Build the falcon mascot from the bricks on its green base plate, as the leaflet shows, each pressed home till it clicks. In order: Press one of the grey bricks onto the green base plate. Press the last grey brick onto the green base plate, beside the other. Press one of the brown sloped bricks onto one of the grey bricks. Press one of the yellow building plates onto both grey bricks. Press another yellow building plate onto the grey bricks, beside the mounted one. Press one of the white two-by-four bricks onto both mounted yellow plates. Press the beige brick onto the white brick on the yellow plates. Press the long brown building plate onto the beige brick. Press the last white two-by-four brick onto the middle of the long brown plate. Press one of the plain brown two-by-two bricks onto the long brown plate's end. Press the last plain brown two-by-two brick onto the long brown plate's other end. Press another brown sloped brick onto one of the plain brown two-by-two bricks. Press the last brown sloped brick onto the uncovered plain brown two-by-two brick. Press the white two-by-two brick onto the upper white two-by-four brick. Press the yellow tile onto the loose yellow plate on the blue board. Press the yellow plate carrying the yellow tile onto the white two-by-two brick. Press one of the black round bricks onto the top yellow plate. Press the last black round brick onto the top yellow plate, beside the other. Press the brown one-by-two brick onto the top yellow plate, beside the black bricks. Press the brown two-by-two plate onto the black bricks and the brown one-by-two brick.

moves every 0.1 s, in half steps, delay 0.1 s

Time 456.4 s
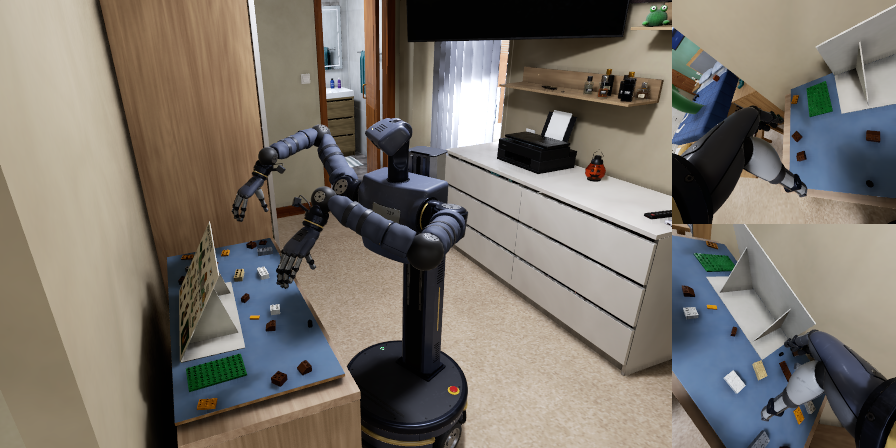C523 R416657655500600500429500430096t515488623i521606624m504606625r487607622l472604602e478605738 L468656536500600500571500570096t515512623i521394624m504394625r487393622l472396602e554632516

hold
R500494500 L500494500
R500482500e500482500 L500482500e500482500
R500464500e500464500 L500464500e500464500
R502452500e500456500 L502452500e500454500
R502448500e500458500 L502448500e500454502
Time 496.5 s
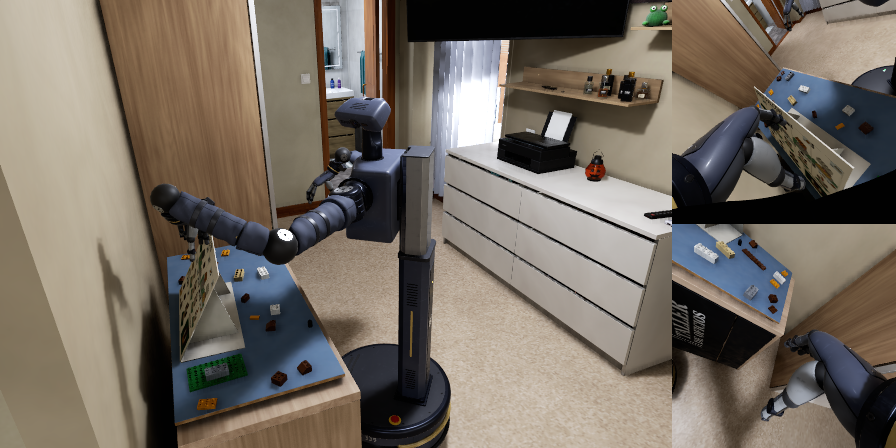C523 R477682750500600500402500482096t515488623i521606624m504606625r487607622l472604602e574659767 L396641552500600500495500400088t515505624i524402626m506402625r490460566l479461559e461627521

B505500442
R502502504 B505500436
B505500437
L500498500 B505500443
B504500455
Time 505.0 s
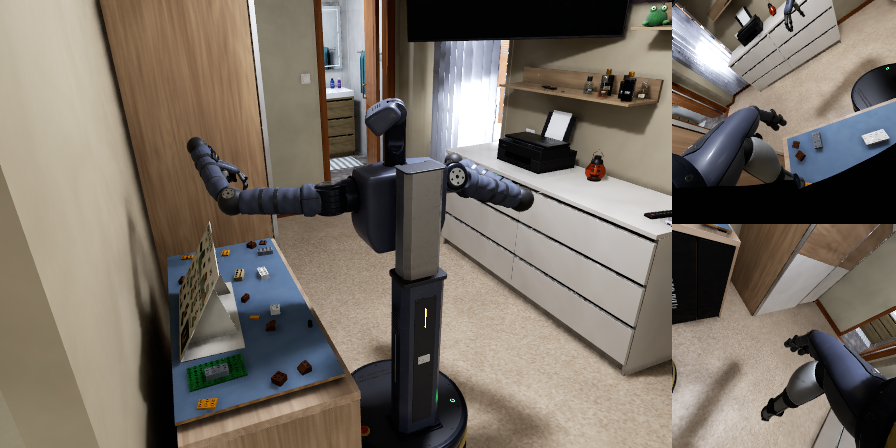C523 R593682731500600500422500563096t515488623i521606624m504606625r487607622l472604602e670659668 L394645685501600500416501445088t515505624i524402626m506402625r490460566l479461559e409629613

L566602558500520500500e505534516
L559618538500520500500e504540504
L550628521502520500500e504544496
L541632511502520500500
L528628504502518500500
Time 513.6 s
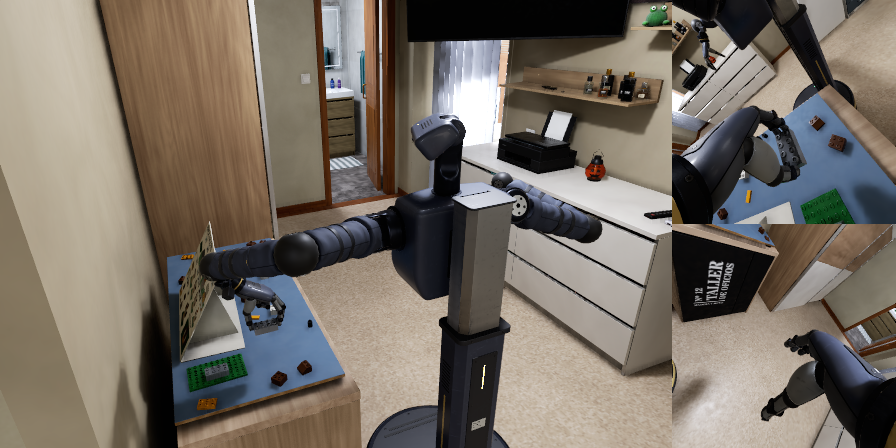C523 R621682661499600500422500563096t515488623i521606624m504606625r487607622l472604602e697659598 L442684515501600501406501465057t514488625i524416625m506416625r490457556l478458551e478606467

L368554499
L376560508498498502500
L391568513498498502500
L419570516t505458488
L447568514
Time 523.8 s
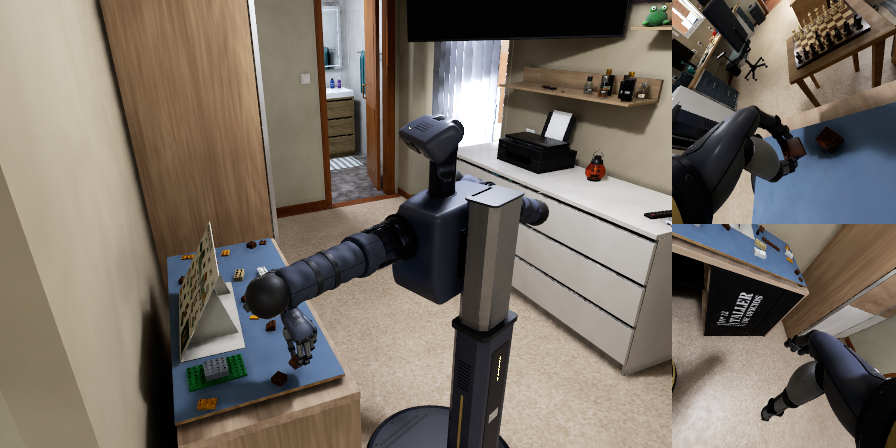C523 R577682668500600500405500532096t515488623i521606624m504606625r487607622l472604602e671659635 L466707508500600500433500574025t515477624i525437625m510437626r490460563l479461557e462627462

L401482461500434500500r500500497
L400488473500432500500r500500497l500500498
L401492484500430500500t504458482m503520490r500499497l500500498
L398494491499428502500t504462483i496527489m503511495
L397494497499430502500t503465484i495531488m503508497r500499498l500499498
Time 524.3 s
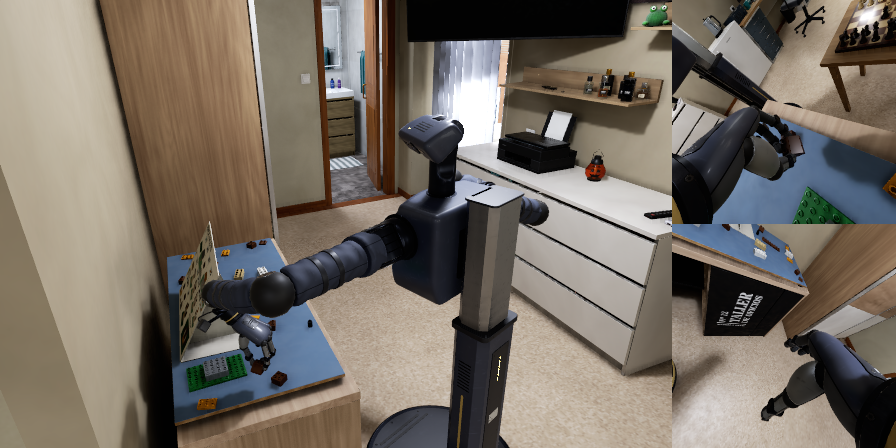C523 R577682668500600500405500532096t515488623i521606624m504606625r487607622l472604602e671659635 L439703500501600500402501520015t516470623i524432626m502449621r490459558l479460553e465624458

L400498507499436502500
L404500516499444502500t498466484i497534486m501506497r499499499l500499499
L416504524499456502500
L432508528499468502500
L458520521499480502500t499465484m500506497r500499499l500499500
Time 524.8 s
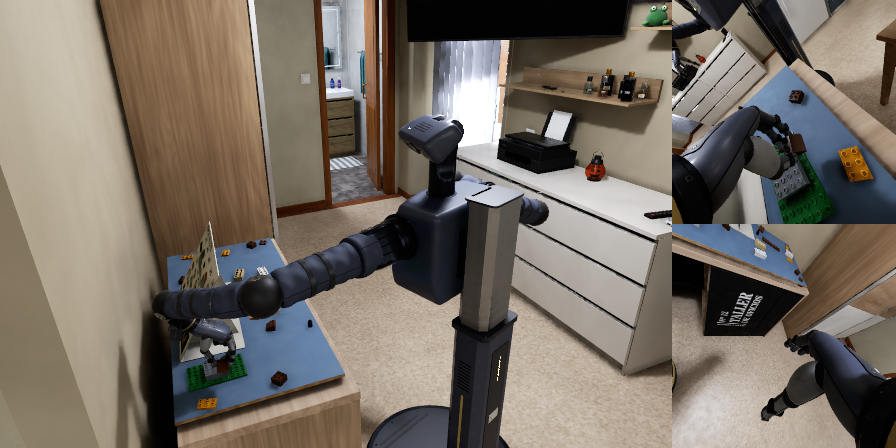C523 R577682668500600500405500532096t515488623i521606624m504606625r487607622l472604602e671659635 L414703503501600500405501468015t520470624i525431627m506449622r490458557l478459551e457631468

L482528511
L496520505498498501500t497467486i495532487m500503499r500499499
Lt495475491i496528490m500499501r500499499l500500499
Lt495475491
Lm500502499
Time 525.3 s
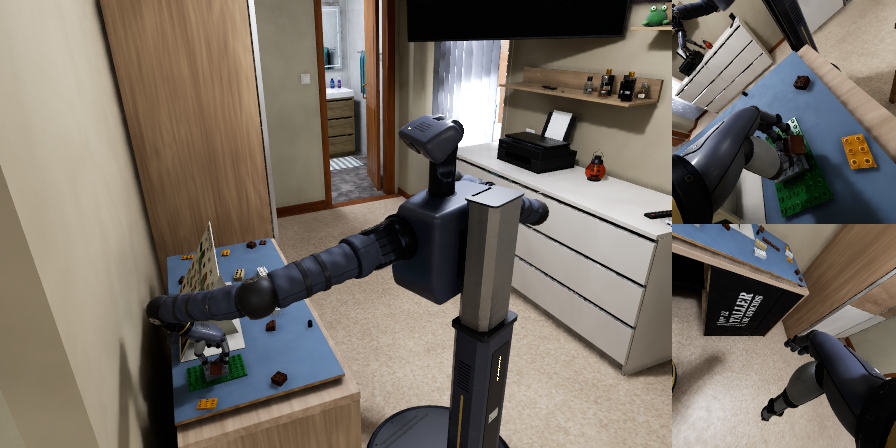C523 R577682668500600500405500532096t515488623i521606624m504606625r487607622l472604602e671659635 L410707506500600500408500462016t516471624i528432627m506447624r490457556l478458551e454635473

L500500500502496501500t499475491
L495500503502478499500
L491500504503462497500
L493500502503470497500
L498502501
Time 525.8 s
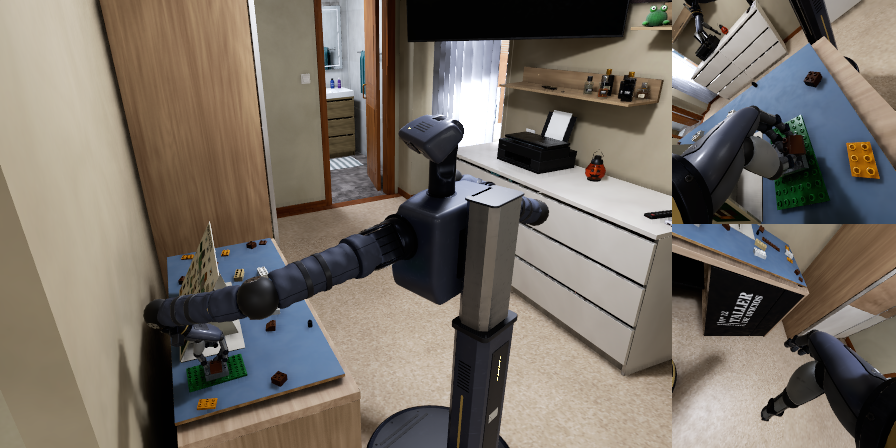C523 R577682668500600500405500532096t515488623i521606624m504606625r487607622l472604602e671659635 L409707506501600501416502446016t516471624i527432627m505447624r490457555l478458550e454634472

hold
L500502500500500500500
Lt500475491i493528490m501501500l501500501
hold
hold
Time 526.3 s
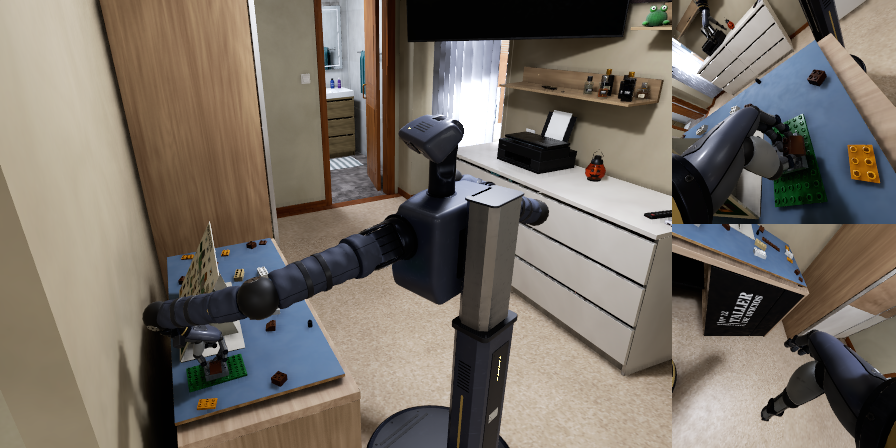C523 R577682668500600500405500532096t515488623i521606624m504606625r487607622l472604602e671659635 L409708507502600502417502444017t515471624i525432627m506447624r490457555l478458551e454635472

L501502498500498500500
L501504498500496500500
L501506498t504474491i497528489
L501506498
L500506500
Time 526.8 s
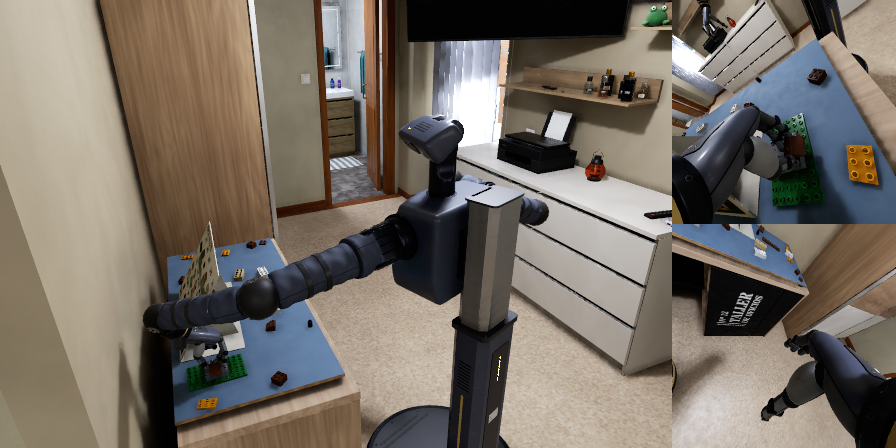C523 R577682668500600500405500532096t515488623i521606624m504606625r487607622l472604602e671659635 L409709506502600502418502443016t512471624i526433627m506447624r490457556l478458551e455635472

L500506500t508475491
L500512500t510475491
L500516500t512471489i492527488m500504498
L500520500t512467486i492528487m500505497
L501524498t514463483i491529486m499507497
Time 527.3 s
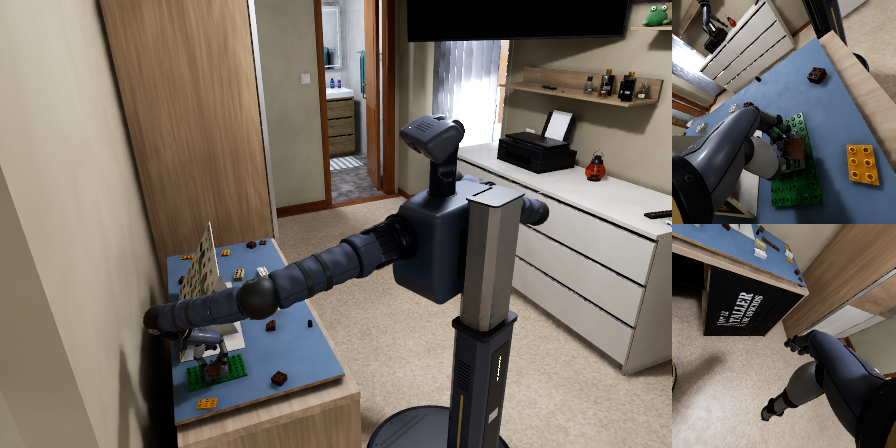C523 R577682668499600500405500532096t515488623i521606624m504606625r487607622l472604602e671659635 L409709506502600503418503442014t509471623i529438625m506447624r490457556l478458551e454635472

L501526498t510463483i492520492m498513491
Lm499513492
L501520498i494522492
L501514498
L500512500
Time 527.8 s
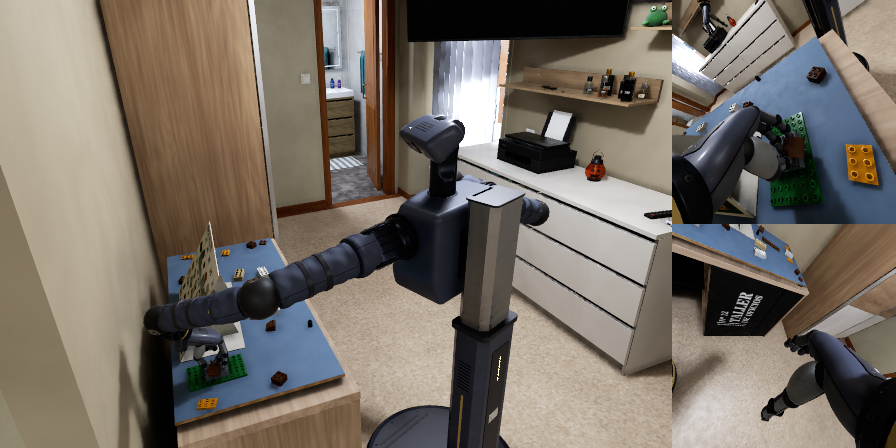C523 R577682668499600500405499532096t515488623i521606624m504606625r487607622l472604602e671659635 L409710506501600502418502442013t508471623i527435626m504450622r490457556l478458551e454635472

L499510502
L501510502500500500500
hold
hold
L499504502
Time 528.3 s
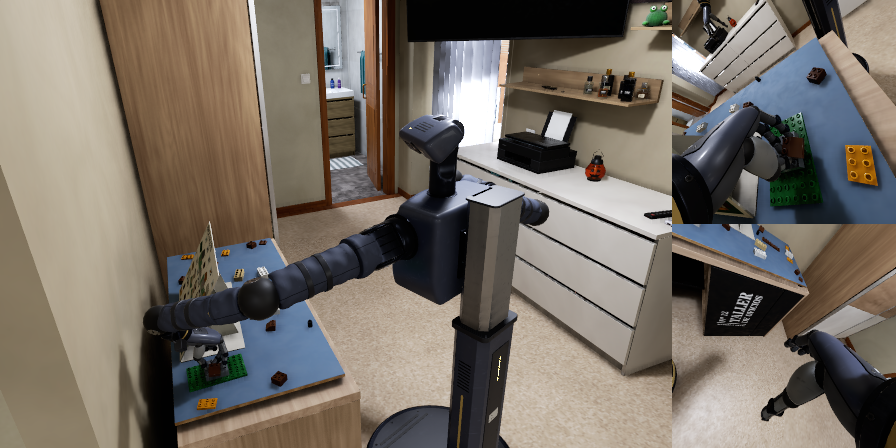C523 R577682668499600500405500532096t515488623i521606624m504606625r487607622l472604602e671659635 L409709506502600502418503442013t508470623i526435626m503450622r490457556l478458551e454635472

L499498502
L499492502
L500488500t509466485i494526490m502509494
L500490500t507473489i495524491m502506496
Lt505477492i496523492m501504497
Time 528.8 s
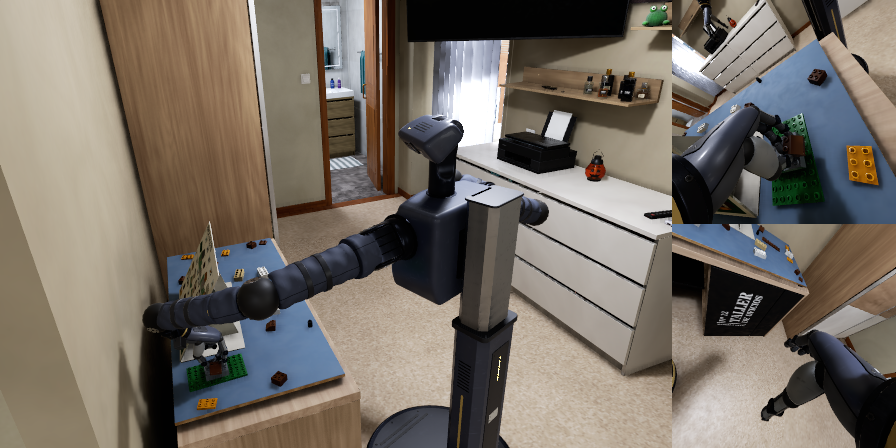C523 R577682668500600500405500532096t515488623i521606624m504606625r487607622l472604602e671659635 L409708506502600502418503442013t513469623i525431627m506450622r490457556l478458551e455635471

Lt501477492
L500500500t501477492
L500500500500498500500
L498498499500490500500
L498498501501482498500
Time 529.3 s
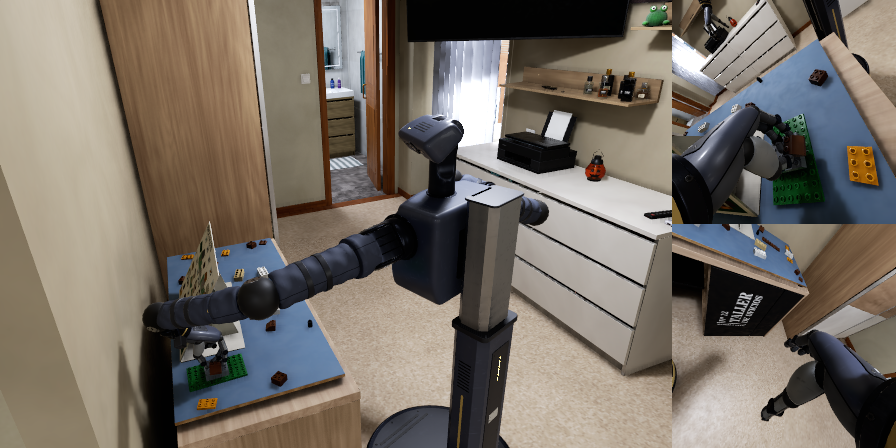C523 R577682668500600500405500532096t515488623i521606624m504606625r487607622l472604602e671659635 L409707506502600502419503441013t512470623i527432627m506450622r490457556l478458551e455634471

L498500501501486498500
L498504501
L500506500t501476492i494522493m500504498
L502506501
L502506501
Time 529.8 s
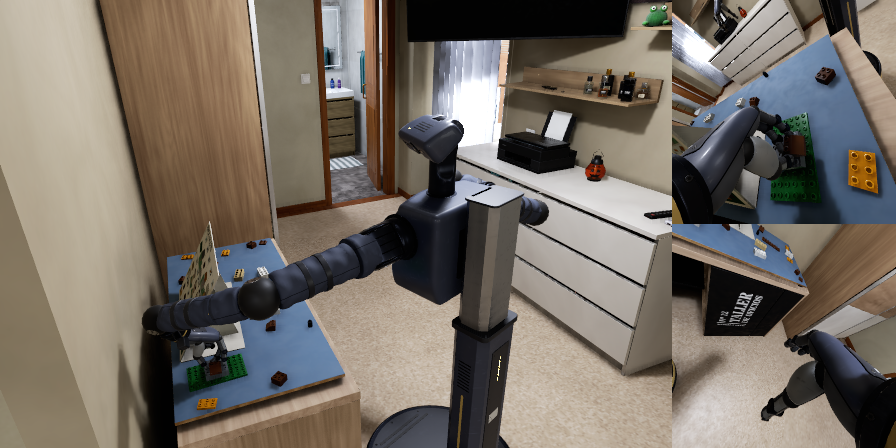C523 R577682668500600500405500532096t515488623i521606624m504606625r487607622l472604602e671659635 L408708506502600503424503435013t512469623i527432627m506450622r490457556l478458551e455634471

L500506500
L498504499
L496500499t500477491
L498500499
L501500502
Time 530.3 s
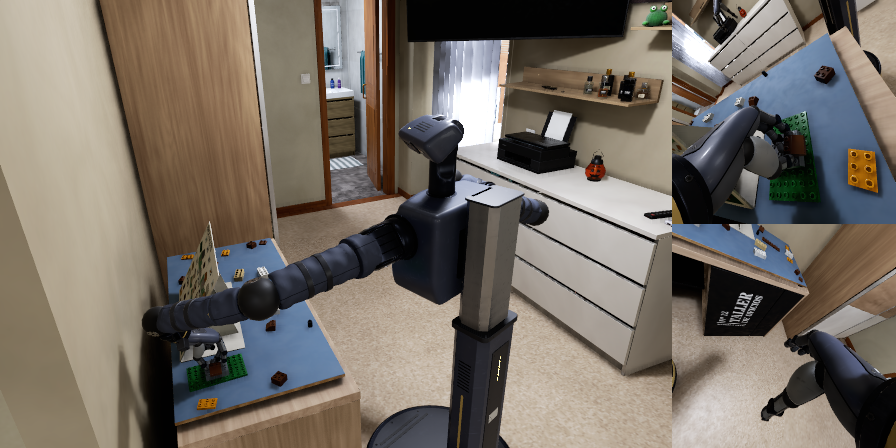C523 R577682668500600500405500532096t515488623i521606624m504606625r487607622l472604602e671659635 L408709506502600503424504435013t512469623i527432627m506450622r490457556l478458551e455635471

L504500501
L504500499
L503500497
L499502496t499478492i495522493
L498504499
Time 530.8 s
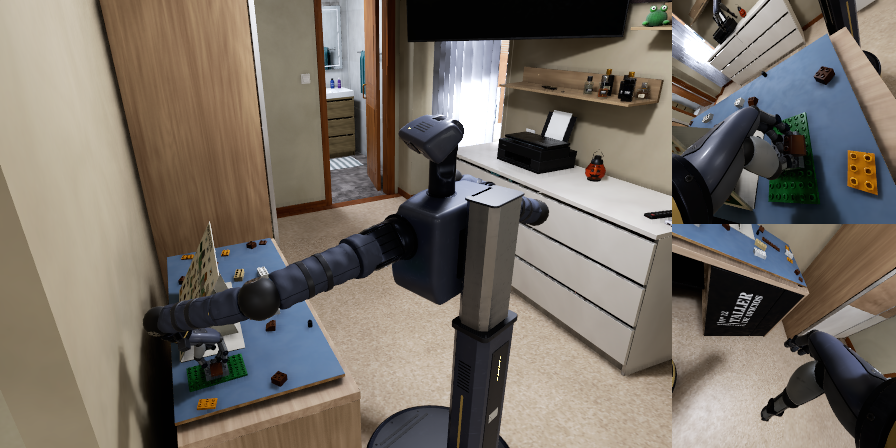C523 R577682668500600500405500532096t515488623i521606624m504606625r487607622l472604602e671659635 L409709506502600503424503435013t512469623i527432627m506450622r490457556l478458551e455634470

L499508504
Lt500474489i494523492m499506496
Lt501470487i493523492m499507496
L500500500t503466485i493525491m499509495
L498494499t504467485
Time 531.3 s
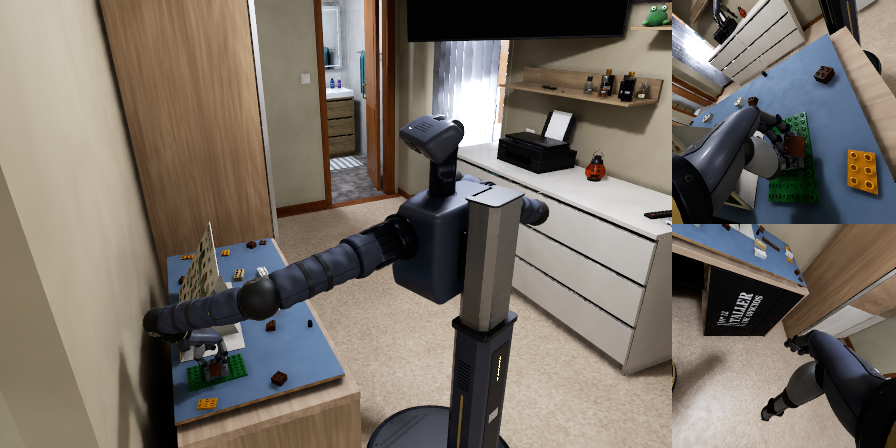C523 R577682668500600500405500532096t515488623i521606624m504606625r487607622l472604602e671659635 L409709506502600503424504435012t509469623i527433626m505450622r490457556l478458551e455635471

L498492501t505465485i493528490m500512494
L500490500t507473490i493523493m502510496
Lt509479493i491519494m501508496
Lt511481494m498510495
Li491521493
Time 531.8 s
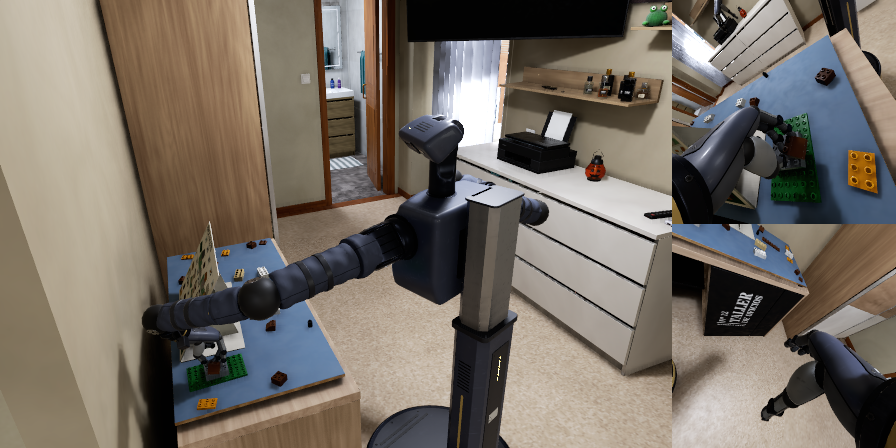C523 R577682668500600500405500532096t515488623i521606624m504606625r487607622l472604602e671659635 L408707506502600503424503435009t505466622i529434627m507450623r490457556l478458551e455634470

Lt511478492i493523492m499508495
L500500500500498500500t511477492m500506496
L502498499499484498500
L503496497497472497500
L501498498499478498500t513477492
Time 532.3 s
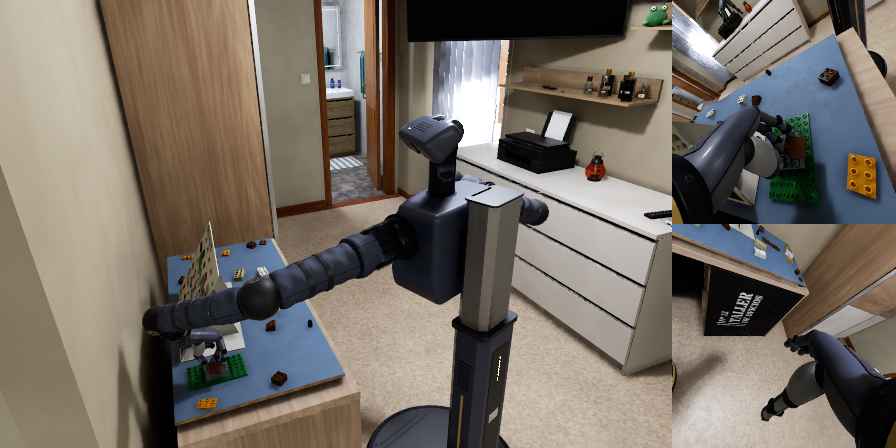C523 R577682668500600500405500532096t515488623i521606624m504606625r487607622l472604602e671659635 L409707506503600502429504429009t505467622i529434627m505451622r490457556l478458551e456633470

L500502500
L500506500
L500506500
L500506500t514477492i491524491
L502504501
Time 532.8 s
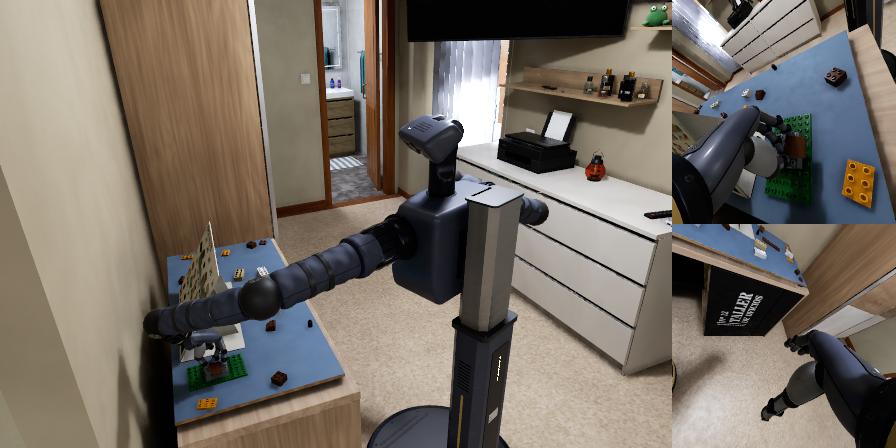C523 R577682668500600500405500532096t515488623i521606624m504606625r487607622l472604602e671659635 L409708506504600502434504425009t505467622i529434627m505452622r490457556l478458551e457633468

L499502502
Lm501504498
L498500499
L499500496t511474491i495527490m500502499
L503500497
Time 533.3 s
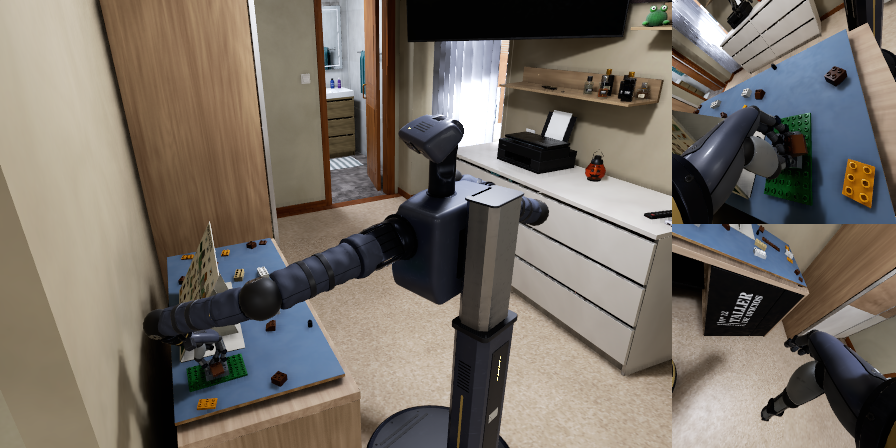C523 R577682668500600500405500532096t515488623i521606624m504606625r487607622l472604602e671659635 L409709506504600502434504425011t509469623i525432627m506453622r490457556l478458551e456633469

L504500499
L503502503
L501502504
L499504502t510472489i496528490m500501499
L498508499t511468487i495530489m500503498
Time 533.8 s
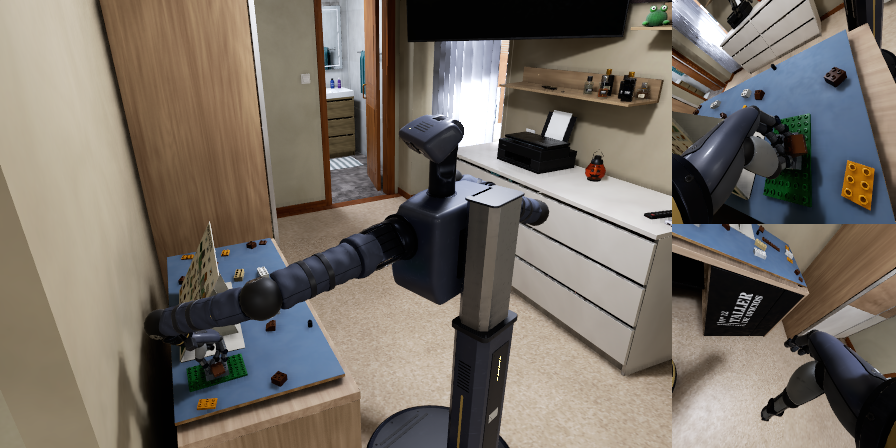C523 R577682668500600500405500532096t515488623i521606624m504606625r487607622l472604602e671659635 L409709506504600502434504425011t509469624i525432627m505454621r490457556l478458551e457633468

Lt511465484i494531487m500504497
Lt512464483i493532487m500505497
L498502501i498535486
L498496501i498536485
L500492500t511466484i494534486m500503498
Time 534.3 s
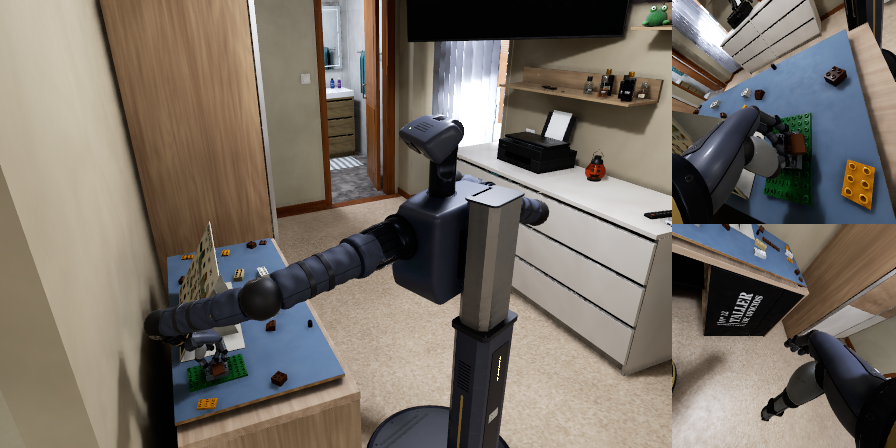C523 R577682668500600500405500532096t515488623i521606624m504606625r487607622l472604602e671659635 L409709506504600502434504425009t509467623i526431627m505455620r490457556l478458551e457633469

L501488498
hold
Lt510473489i494530489m500501500
Lt509476492i495528490m500499501
L500500500
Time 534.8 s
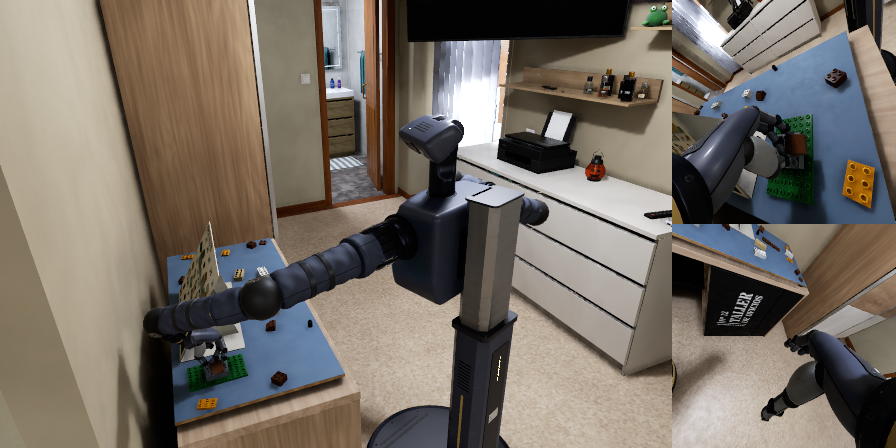C523 R577682668500600500405500532096t515488623i521606624m504606625r487607622l472604602e671659635 L409707506504600502434504425008t509467623i530433627m506454621r490457556l478458551e457632468

L500500500500502500500t510477492i490524492
L498498501500514500500
L495496503500526500500
L495500503500520500500t511476491i491526490
L498504501
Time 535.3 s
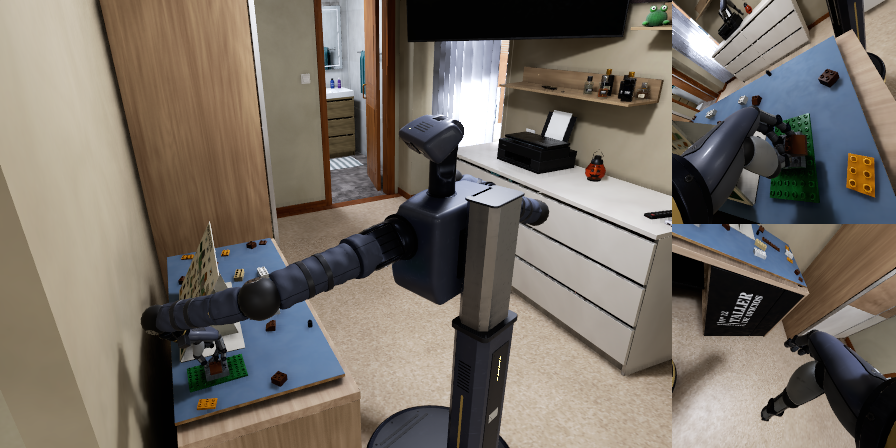C523 R577682668500600500405500532096t515488623i521606624m504606625r487607622l472604602e671659635 L408707506504600502426504433009t509467623i529432627m506454621r490457556l478458551e455634470

L500504500
L502504499i493529490
L502506501
L500506500
L499504502t510474490i494531489
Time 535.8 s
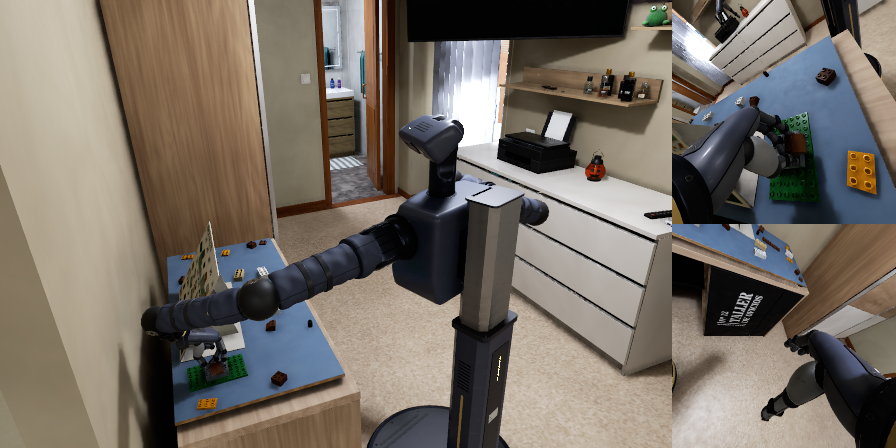C523 R577682668500600500405500532096t515488623i521606624m504606625r487607622l472604602e671659635 L408708506504600502425504434010t510467623i526430628m506454621r490457556l478458551e455635471

L499502502
L502500501t509473489i495532488
Lt509472488i497533487
L501500496t507470488i500535487
L499500496
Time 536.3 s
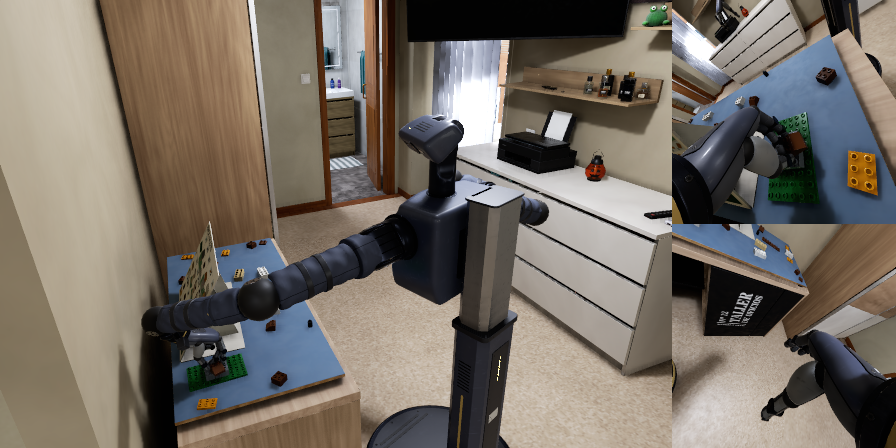C523 R577682668500600500405500532096t515488623i521606624m504606625r487607622l472604602e671659635 L408709506504600502425504434011t512469624i523430627m506455621r490457556l478458551e455635472

L497500497t507469487i495532488
L496502501t509469486m500501500
L499504502t509468486i497533487
L501506502t507468486i501535486m500499501
L502508501t507465484i497535486m500501500
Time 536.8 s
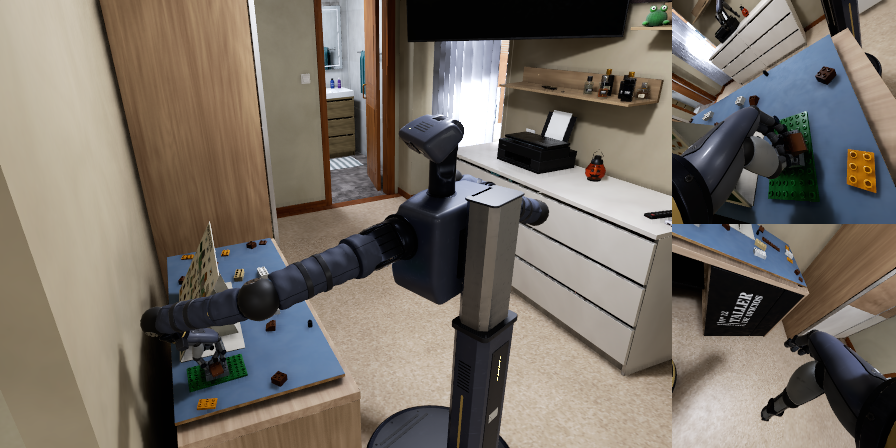C523 R577682668500600500405500532096t515488623i521606624m504606625r487607622l472604602e671659635 L408709506504600502425504434010t510468623i527431627m506455621r490457556l478458551e454635472

L502506499t510466484i491530488m499502498
L500500500i493531488m500502499
L501494498i489528490
L500490500t513470486m500504498
L500490500t510475490i495533488m500501500
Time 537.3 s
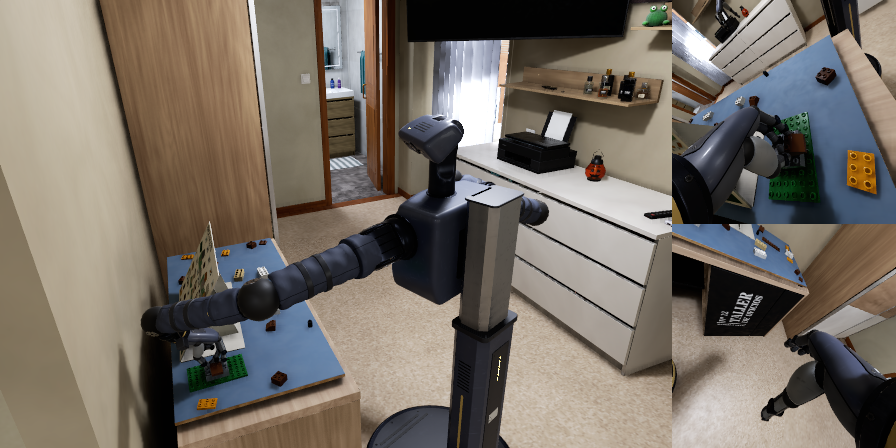C523 R577682668500600500405500532096t515488623i521606624m504606625r487607622l472604602e671659635 L408708506504600502425504434009t509465622i525429628m506453622r490457556l478458551e455635472

Lt508480493i495531489m500499500
Lt509480493i491527491
Lt511479493i486519494m500501499
Lt512478492i488522492
L502496501t512478492i490525491m500501500
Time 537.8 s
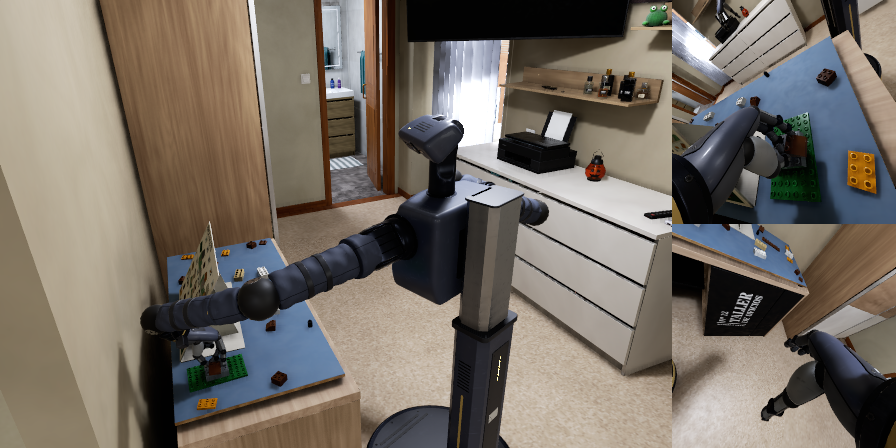C523 R577682668500600500405500532096t515488623i521606624m504606625r487607622l472604602e671659635 L408707506504600501425504434009t508466623i529432628m506453622r490457556l478458551e455635471

L512482508i492528490
L530470519
L565476542
L598490564502500501500t511476491i491528489
L620502576t512474490i491529489
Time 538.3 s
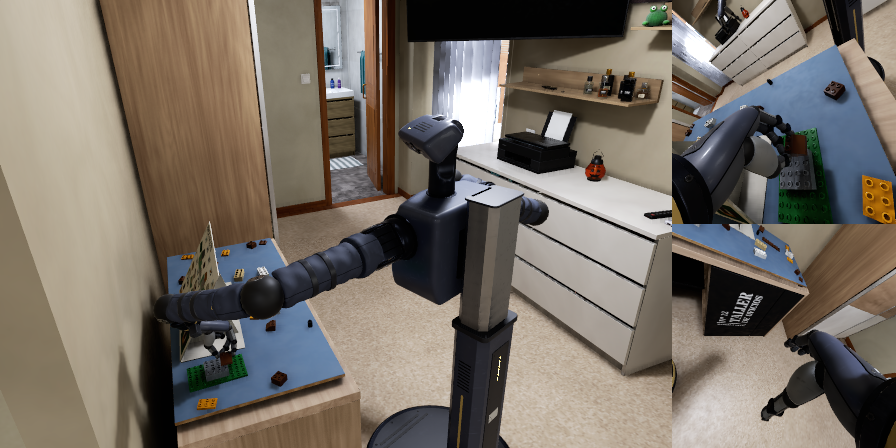C523 R577682668500600500405500532096t515488623i521606624m504606625r487607622l472604602e671659635 L418703513504600501425504434009t509466623i529431628m506453622r490457556l478458551e458630466

L625508580502500499500t512470487i492532487m499503499
L621514577t512467484i493535485m499503498
L612522572i494536485
L593532560504500499500t511467484m500499500
L570542545
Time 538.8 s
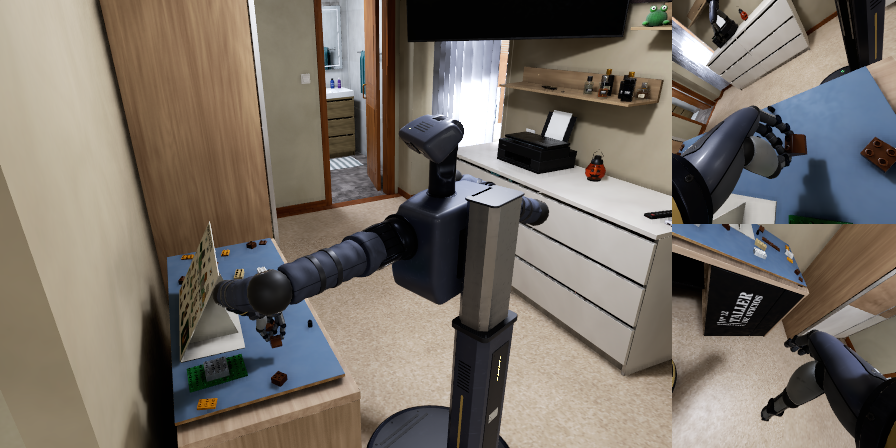C523 R577682668500600500405500532096t515488623i521606624m504606625r487607622l472604602e671659635 L449707533504600502425504434008t509466623i528431628m505455621r490457556l478458551e464623460

L539546524
L514544508
L501528502
L500510500t513469486i491534486m500501500
hold
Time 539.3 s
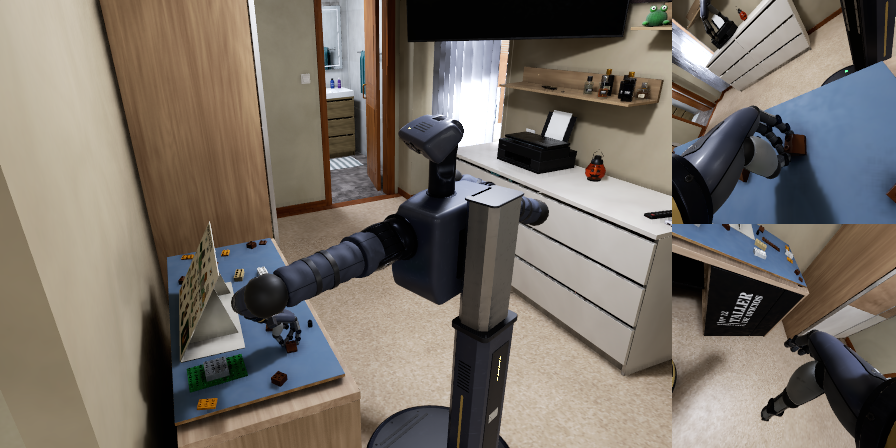C523 R577682668500600500405500532096t515488623i521606624m504606625r487607622l472604602e671659635 L456716538504600504425505434008t508465622i528431628m505454622r490457556l478458551e461627462

hold
Lt510476491i493525492
Lt504492498i497509498
Lt500501500i500499500m500499500
Lt500502500i500498500m500497500
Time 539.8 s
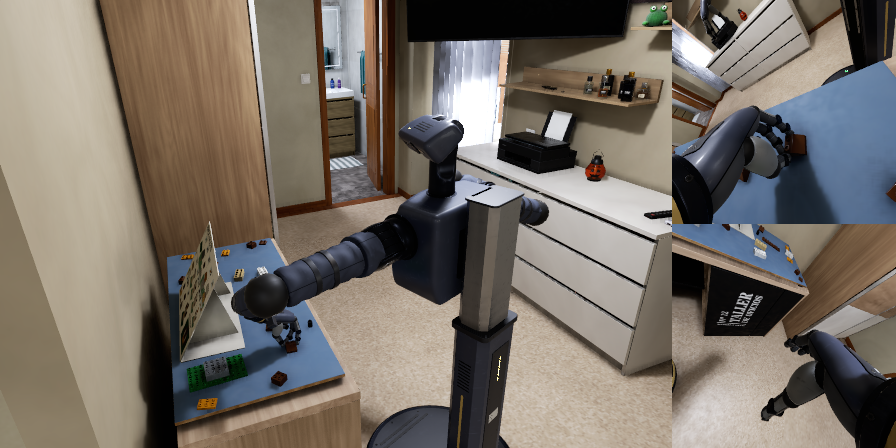C523 R577682668500600500405500532096t515488623i521606624m504606625r487607622l472604602e671659635 L456716537504600504425505434009t508466623i529430628m505454622r490457556l478458551e461627462

Lt500503499i500497499m500496500
Lt500503499i499497499m500495500
Lt503512501i497494498m500480502r500502504l500502504
Lt505519502i497489498m500476503l500501503
Lt505517502i497491499m501475503r500502507l501502506
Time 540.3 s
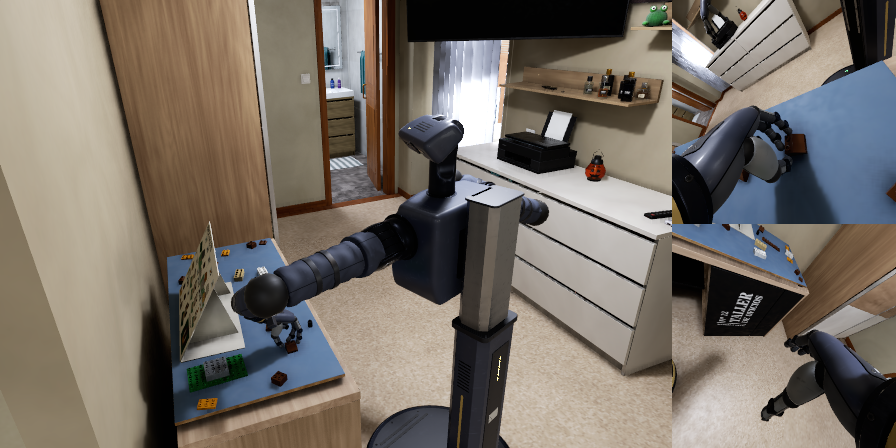C523 R577682668500600500405500532096t515488623i521606624m504606625r487607622l472604602e671659635 L456716537504600504425505434029t510475623i527424626m505440623r490458558l478460553e461627462

Li498495500m501484502r500500504l501501504
Lt502503500i498500500r500500504l500500503
Lm501496500r500500502l500500502
Lr500500502
Lr500500502
L500498500l501500501
